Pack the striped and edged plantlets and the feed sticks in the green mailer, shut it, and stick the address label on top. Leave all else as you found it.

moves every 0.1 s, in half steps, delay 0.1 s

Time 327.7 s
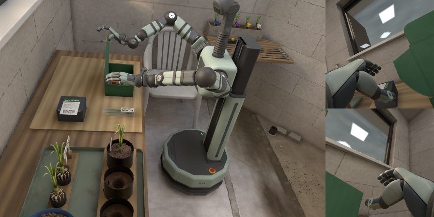C538 R427673634408534480461423550056t513505604i517574606m503573605r490574602e533646671 L456679525416551520554571546067t513501605i518420606m503421605r490420602e561639489

L411476483503476526500
L420478492505480522500e433538541
L437482496504484518500
L467490498501490510500
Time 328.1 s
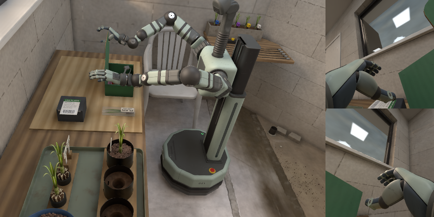C538 R427674634408534480461423550056t513505604i517574606m503573605r490574602e533646671 L437674522407536507534576555067t513501605i518420606m503421605r490420602e547646498

L494496501501496504500
hold
hold
L502498500
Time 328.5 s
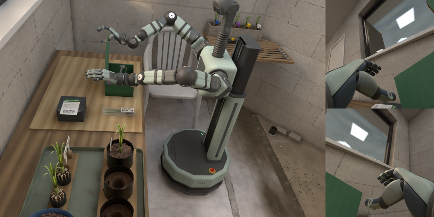C538 R427673634408533480461423550056t513505604i517574606m503573605r490574602e533646671 L436674522406534506531577556067t513501605i518420606m503421605r490420602e545647499

hold
L500498502
hold
hold
hold
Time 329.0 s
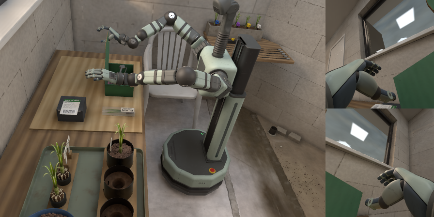C538 R427673634408534480461423550056t513505604i517574606m503573605r490574602e533646671 L436674522406534506532577556067t513501605i518420606m503421605r490420602e545647499

R503498492 L503496508t500497500i500502500m500503500r500504500
R506500483 L502494516t500495500i500504500m500505500r500505500
R511500476 L505494526m500505500r500505500
R518500469 L510496531t500497500i500504500
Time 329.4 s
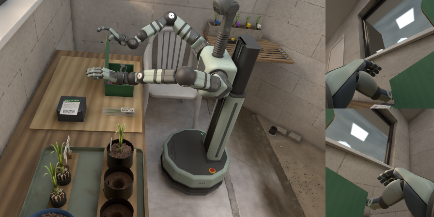C538 R428674630408534480461423550056t513505604i517574606m503573605r490574602e532646670 L436673525406534506532577556060t513497605i518424606m504425605r490425602e545647500

R529500472 L524496531t500497500i500501500m500501500
R538500479 L536496528t500491500i500504500m500502500
R544498482 L542494525t500499500i500501500m500501500
R548498478 L542496529t501502500
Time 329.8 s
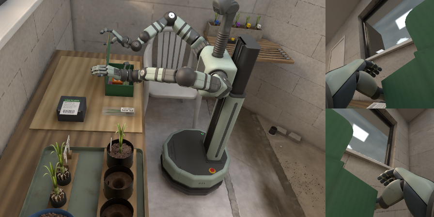C538 R435674626408534480461423550054t509507604i517574606m503573605r490574602e533646672 L443673531406534505531577556049t509489604i518427606m504427605r490426602e546647498

R544498470 L539498537500502500500t504507500m500499500
R541498460t507495500 L534498546t507508500
R531502462t508494500 L526500545t508508500
R524504465t506495500 L517504540t506506500
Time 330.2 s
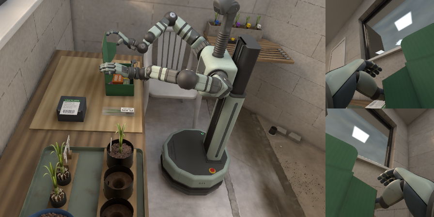C538 R444673619408534479461423550055t512506604i517574606m503573605r490574602e533649674 L450672539406534506532577555055t511494604i518426606m504426605r490426602e545651496

R516502472 L510502529t505505500
R510500483 L507500519
R505498491
Rt501499500 Lt501500500
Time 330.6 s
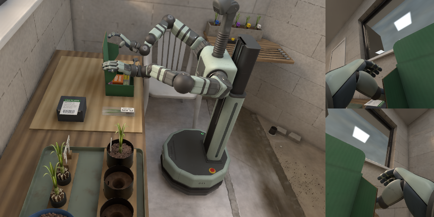C538 R446674615408534480461423550057t515503604i517574606m503573605r490574602e531653674 L451673543406535506532577555059t515498604i518426606m504426605r490426602e543655496

Rt500500501 L502498502
Lt500499500
R502498500500500500500t499501500 L502498502t500498500
R504498497500496498500 L503498504500506500500
R503500496502490498500 L501500506500512498500t500498500
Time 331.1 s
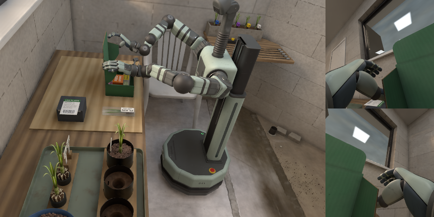C538 R446674615409534478459423550057t514504605i517574606m503573605r490574602e531652674 L451673544407535508533577555057t514496604i518426606m504426605r490426602e544653497

R503500492501482496500 L501500506499520494500
R503500490503474492500t499500500e527444490 L499500508499528492500t501499500
R503500490503470492500 L499500508499532492500
R503500490503468492500t501500500 L499500508499532490500e524460511
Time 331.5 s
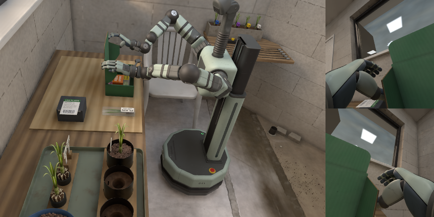C538 R446674613414539465449424541056t512505605i517574606m503573605r490574602e535643673 L451673546411539523545576547056t512495604i518426606m504426605r490426602e548643499

R499500490505466491500 L497500506497534490500
R496500488505466491500 L495500507497536492500
R496500488503466494500t504498500 L495498509497536494500
R498500488503464494500t505497500 L495500511497536494500t504502501
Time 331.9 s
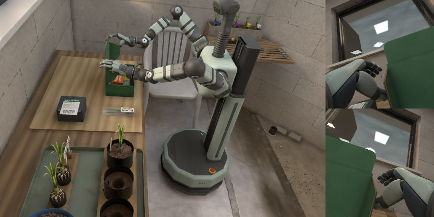C538 R446675610430546445435427521053t509508604i517574606m503573605r490574602e541635671 L450674548424546546562573529054t510493604i518426606m504426605r490426602e553636499

R496502488503464494500t507496500 L496500513497536492500t505503501
R496502486503464496500t507495500 L496502513497536492500t506503501
R496502486505464495500t508495500 L496502513497536494500t507503500
R496502486505464495500 L495502511495534495500t507503500
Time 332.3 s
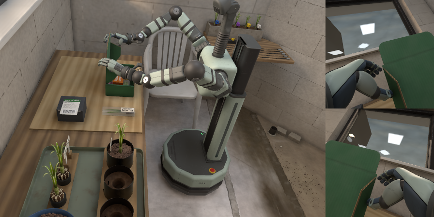C538 R445675607450551430429429499055t511505604i517574606m503573605r490574602e539638673 L449674550442552563570571508056t511495605i518426606m504426605r490426602e552639498

R498502486505464495500t507497500 L497502510496534497500
R498502488505466495500t507498501 L498502512496534497500t506501500
R498502486503470496500 L498502512495532495500
R498502488502474498500 L498502512497528496500
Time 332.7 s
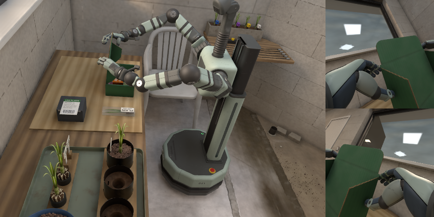C538 R445676605469556423430432479059t513502604i517574606m503573605r490574602e536642672 L449674552459556572572568488058t513497605i518426606m504426605r490426602e549643498

R501502492500484498500t504501500 L499500510500516498500
Rt503502500 L501500506t503498500
Rt502502500
Rt502503500
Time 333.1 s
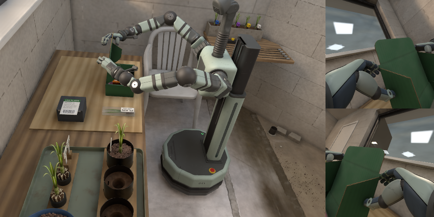C538 R446676604478557421432433471058t514502604i517574606m503573605r490574602e533646671 L449675553467558575571567479058t514497604i518426606m504426605r490426602e545647499

R501500496498502500500 Lt502497500
R505502495499502504500t502503500 L507502505501498504500
R514504496498502512500t502503501 L515504506500498512500t502497500
R526508499497500521500 L525508507501498522500t502497500
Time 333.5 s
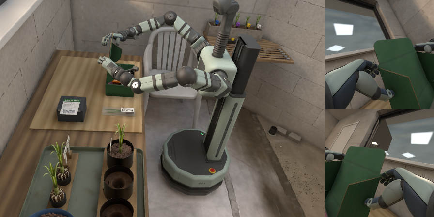C538 R447676604475556421435430471056t514505604i517574606m503573605r490574602e534645672 L450675553465557574568570479056t513495604i518426606m504426605r490426602e546647498

R534514500496500529500t501502501 L535512507502500528500
R540520499496502533500 L539518507500500532500
R542524499496502533500 L541524507500498534500
R542528499496500531500 L543530508500498530500t502500500
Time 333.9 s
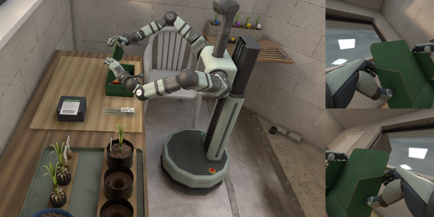C538 R454679605464549420451418471054t513507605i517574606m503573605r490574602e534647675 L457677554454549574552583478055t513493604i518426605m504426605r490426602e547648496

R540534497495500527500t501502500m500499500 L539534509499498526500t502501500i500501500
R534534498495502523500t500507499i500497500m500497500 L533534508499500522500
R526532499496502517500t501512499i500493500m500496500 L527532507500500516500
R518524498497502510500t501509499i500494500m500496500r500494500 L519524506501498510500t502501501
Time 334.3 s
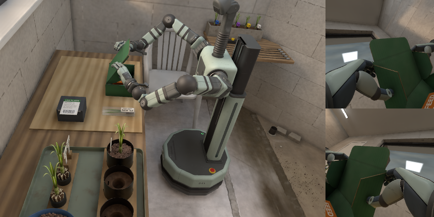C538 R461685605455539420468409473049t512511605i517573606m503572605r490574602e533653677 L464684555445540574535591477055t513494604i518426605m504426605r490426602e547653493

R512514496i500495500m500495500r500492500 L511516505501498506500i500501500
R506506497498500502500t501503500i500496500m500495500r500490500 L507508505500500502500t501501501
Rt502502500m500496500r500492500 Li500502500
Rt502501500i501498500
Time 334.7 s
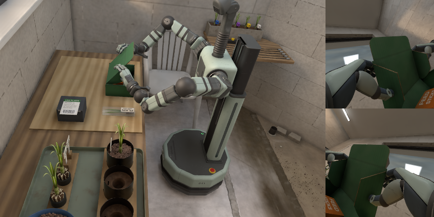C538 R463688605454537419472408474039t511514604i517567606m503565605r490564602e531656678 L467686556443537573531592477056t513495605i517427605m504426605r490426602e546656492

Rt502500500i501500500 L500502502t502501500
R500500498500502500500t501500500 L500502502500500498500t501499500i500502500m500501500r500503500
R500500498504500501500i499500500r500501500 L500502502496500499500t500494500i500504500m500503500r500506500
R502502500510498503500t500501500i499500500m500501500 L500500500490502497500t501489500i500506500m500504500
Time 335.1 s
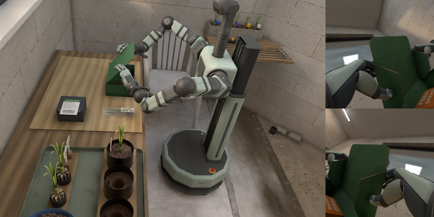C538 R463688605454538420473408472040t511513604i517567606m503565605r490562602e532655678 L467686556444538573531592476054t513494605i517428605m504427605r490429602e546656492

R503502504519498506500t500499500r500502500 L500496498482504498500t500492500i500504500m500502500
R503502504525496509500i500501500m500502500r500502500 L497492494476506499500i500504500m500503500r500503500
R504502503523496507500i501501500m500502500r500503500 L494488485475506497500t500497499i500503500m500503500r500505500
R504502503517498506500t500497500i501503500m500504500r500504500 L489482475483504496500t500501500i500498500m500499500r500502500
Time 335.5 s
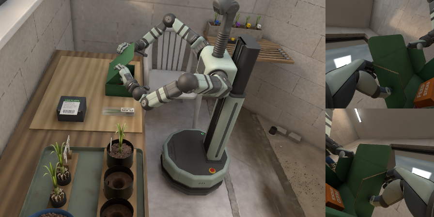C538 R464688606454547424478412459042t511513604i516569606m503566605r490564602e533651677 L466686554447549569531587462045t512489605i517433605m504430605r490433602e547651493

R502502502511498505500t501492500i501506500m500507500r500509500 L484472470495500493500t500503500m500499500r500496500
Rt501490500i501509499m500508500r500511500 L477464467504494485500t500507500i500493500m500495500r500491500
Rt502493500 L471454478509492479500
Ri501505499 L469450494513490474500
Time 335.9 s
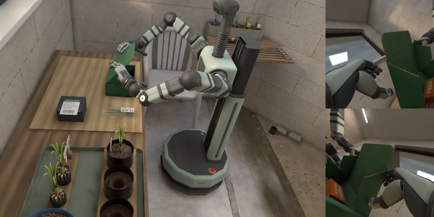C538 R464689606454550427481414453059t512504604i517578605m503574605r490575602e534649676 L461678547452556568541583462053t512493605i517428605m504427605r490427602e550646493

Ri501502500 L468448516514486472500
Rm500501500 L468452532514486470500
Ri501499501 L472458548512486468500
Ri501497501 L478464561510484468500
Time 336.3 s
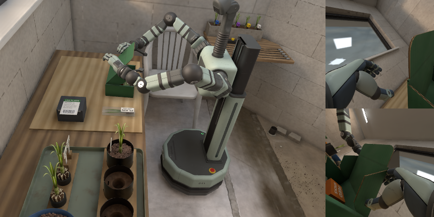C538 R464689606454550427481414453062t513503604i518581605m503575605r490576602e534649676 L453668554458559569563574475055t512494605i517427605m504426605r490426602e551639499

L486466575508484469500
Ri500496500 L493468582508484469500
Ri500496500 L501472587508482471500
L511474587508482471500
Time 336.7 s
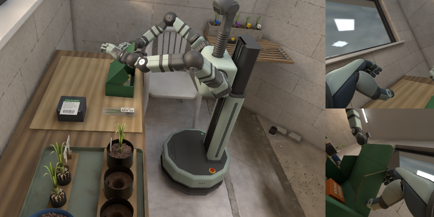C538 R464689606454550427481414453061t513503604i518577605m503576605r490576602e534649676 L451661572464564568581558489055t512495605i517427605m504426605r490426602e552629512

L525474585508484469500
Ri500498501 L539476582508484471500
L543478567509484475500
L539482549508488481500
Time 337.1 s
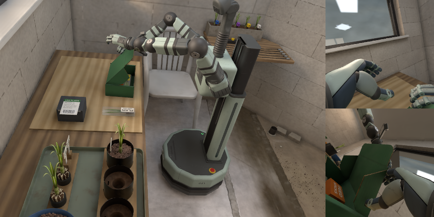C538 R464689606454550427481414453060t513503604i518577605m503576605r490576602e534649676 L457657588470566569591541501055t512495605i517427605m504426605r490426602e556622522

L523490525505494489500
Ri500498500
L502498500
hold
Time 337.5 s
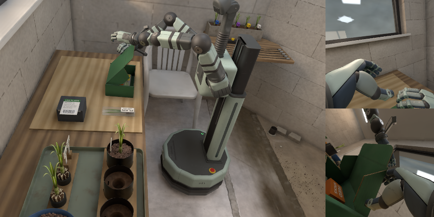C538 R464689606454550427481414453060t513503604i518575606m503576605r490576602e534649676 L461655593471566569594534506055t512495605i517427605m504426605r490426602e559619526

hold
hold
Ri500500499 L504500497
Ri500501500
L504498497
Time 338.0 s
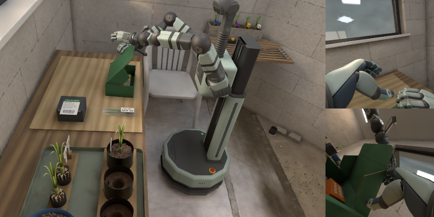C538 R464689606454550427481414453060t513503604i518575605m503576605r490576602e534649676 L461655593471566569594534506055t512495605i517427605m504426605r490426602e559619526

hold
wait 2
L506502497
Ri500499500 L512504496
L518508498500502500500
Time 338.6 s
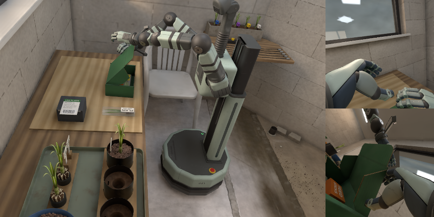C538 R464689606454550427481414453060t513503604i517577605m503576605r490576602e534649676 L462656593472566569594534506055t512495605i517427605m504426605r490426602e560619526

L524512497
L528514498500502500500
R500498502i501499500 L528512498500502500500
R498494512 L522510499500502500500
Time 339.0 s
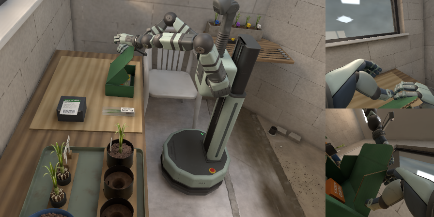C538 R464689606454550427481414453060t513503604i517576605m503576605r490576602e534649677 L467659593473566570594534504055t512495605i517427605m504426605r490426602e563617524

R493492523498502498500 L514508498500502500500
R490494530493504493500 L508504499
R492496533490508487500
R498502531486510482500 L504500499t500502500
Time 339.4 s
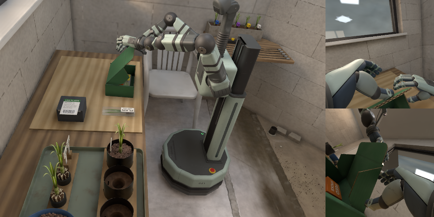C538 R462688612455550426476413456060t513503604i518576605m503576605r490576602e535650680 L469660593473566570594534503054t513494605i517427605m504426605r490426602e563617523

R501506526481512476500i499500500
R505508522479514475500
R508506517479514475500 Lt500503500
R510506515481514474500
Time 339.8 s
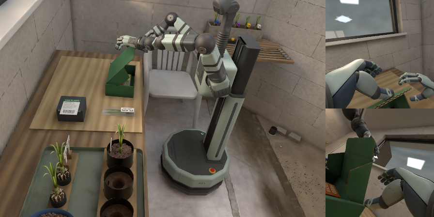C538 R462689617456547424460414470060t513503604i518576605m503576605r490576602e537651683 L469660593473566570594534503055t513494605i517427605m504426605r490426602e563617523

R511506511481514474500
R513506508481514474500 Lt499503499
R515504504481514474500
R516506502481514474500
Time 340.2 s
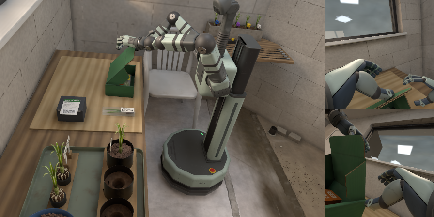C538 R464691620457544421438422491060t513503604i517576605m503576605r490576602e542650688 L469660593473566570594534503056t513495604i517427605m504426605r490426602e563617523

R518506498481514474500
R518506496481514474500
R517504494481514474500
R515506494481514474500 Lt499501500
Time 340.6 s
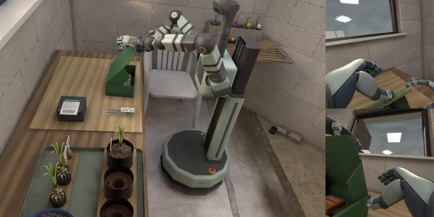C538 R467692620456541420425434507060t513503604i517576605m503576605r490576602e544649689 L469660593473566570594534503056t513496604i517427605m504426605r490426602e563617523

R515508492479514475500
R513510490479512475500
R511510491479512475500
R509510493479512475500
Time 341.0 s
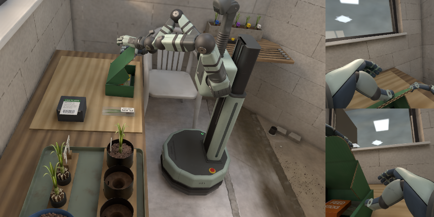C538 R470695619455536418415456527060t513503604i517576605m503576605r490576602e545647690 L469660593473566570594534503056t513495604i517427605m504426605r490426602e563617523

R507512491481510474500
R504512485483508478500
R501512478486506484500 Lt499501501
R498512468491504491500
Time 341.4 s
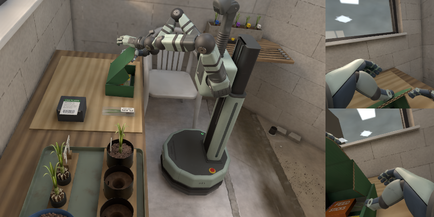C538 R471697616455531416411476539060t513503604i517576605m503576605r490576602e544645687 L469660593473566570594534503056t513495604i517427605m504426605r490426602e563617523

R493512465497502496500
R492514471
R489518481
R491518491500500500500 Lt499502499
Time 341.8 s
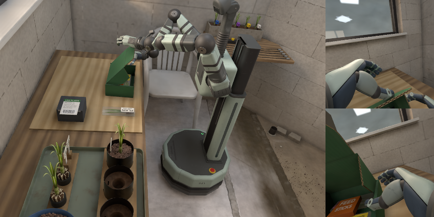C538 R469701610455531416411480540060t513503604i517576605m503576605r490576602e539646681 L469660593473566570594534503055t513494605i517427605m504426605r490426602e563617523

R494512497
R498508498
Rt495501500 Lt500503499
hold
